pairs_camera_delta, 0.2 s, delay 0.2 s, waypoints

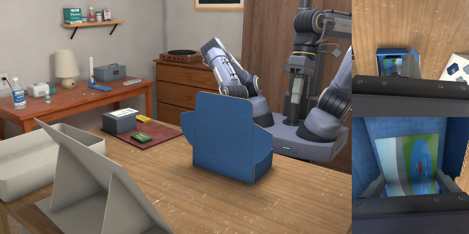R 203 138 1185, 1 94 33, 60 -27 75, 99. L 353 -52 972, -14 98 12, -58 2 -81, 0. Base. Camera 570, -1 -94 -33

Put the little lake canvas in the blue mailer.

R: position x=+0 y=+24 z=+8 rotation rx=+0.3 ry=+0.0 rz=-0.1 grip=-3 | L: position x=+0 y=+0 z=+0 rotation rx=+0.0 ry=+0.0 rz=-0.1 | base forward=+0 left=+0 turn_left=+0.0
